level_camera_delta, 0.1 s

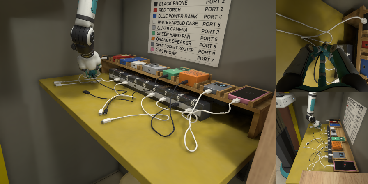R -211 244 915, -2 76 65, 100 4 -2, 7, tips 0 -12 146, 11 -4 146, 7 8 146, -6 11 147, -13 -6 146. Base. Camera 300, 2 34 94, 100 -5 0

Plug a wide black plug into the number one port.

R494502493501487496493t500505497i495502497m496495496r504493496l505503497
